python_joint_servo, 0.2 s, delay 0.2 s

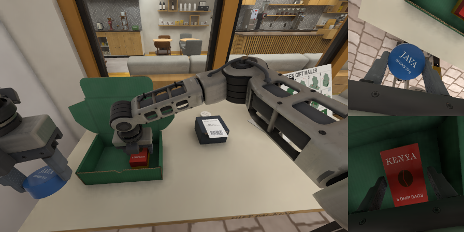R joints 95 11 -107 94 79 -75 99, 458 -2 56, 25 -6 -97, -23 -97 0, 72. L joints 111 51 -90 128 111 -95 78, 317 163 212, 0 0 -100, 0 -100 0, 56. Torso joints 342. Base. Head -18 37. Camera 123 -27 450, 76 -25 -60, -31 -95 0
right.servo_j([1.666, 0.191, -1.874, 1.638, 1.380, -1.314, 1.726])
right.gripper.move(0.072)
left.servo_j([1.946, 0.883, -1.572, 2.233, 1.940, -1.650, 1.366])
left.gripper.move(0.056)
torso.move(0.342)
base.move(0.000, 0.000, 0.000)
head.move(-0.314, 0.642)

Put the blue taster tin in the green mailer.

right.servo_j([1.682, 0.197, -1.858, 1.654, 1.394, -1.331, 1.728])
left.servo_j([1.945, 0.883, -1.573, 2.234, 1.939, -1.650, 1.367])
left.gripper.move(0.050)
head.move(-0.313, 0.642)
